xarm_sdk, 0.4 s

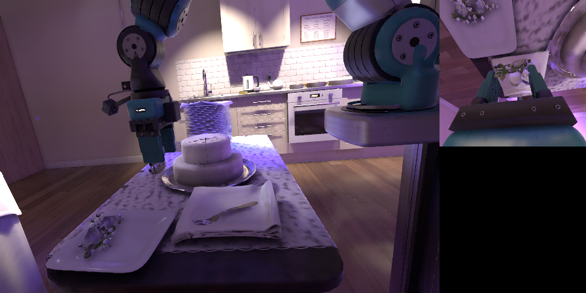R 650 -91 155, -1 0 -100, -7 -100 0, 55. Camera 492 341 266, 9 -96 -25, -99 -7 -9
arm.set_servo_cartesian([650.2, -90.6, 155.1, 179.8, 0.5, -3.9])
arm.set_gripper_position(495)

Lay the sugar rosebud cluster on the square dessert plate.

arm.set_servo_cartesian([692.9, -29.1, 111.6, 179.9, 0.2, -5.8])
arm.set_gripper_position(487)
